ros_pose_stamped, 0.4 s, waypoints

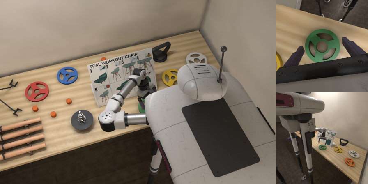R 504 38 813, -39 -21 -90, -47 88 0, 110. Base. Camera -341 461 2395, 50 -20 -84, -34 -94 2
pose: {position: {x: 0.5042, y: 0.0379, z: 0.8131}, orientation: {x: 0.238, y: -0.944, z: 0.057, w: 0.219}}
gripper: {position: 0.1100}
base: {forward: 0.0000, left: 0.0000, turn_left: 0.000}

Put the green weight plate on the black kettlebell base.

pose: {position: {x: 0.5027, y: 0.0536, z: 0.7821}, orientation: {x: 0.254, y: -0.937, z: 0.063, w: 0.230}}
base: {forward: 0.0001, left: 0.0000, turn_left: 0.000}
